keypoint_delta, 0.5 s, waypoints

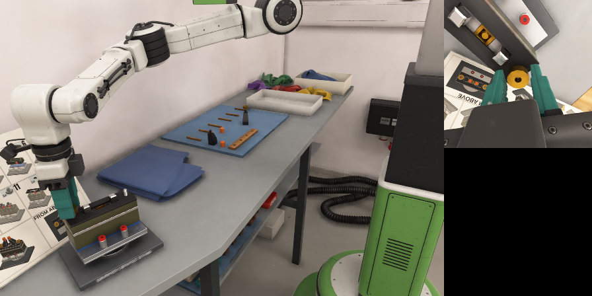R -334 394 570, 1 100 0, 17 0 -99, 33. Base. Camera 1397, -1 42 91, 100 3 0

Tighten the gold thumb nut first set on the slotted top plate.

R500500500472501486528501514 B500500500
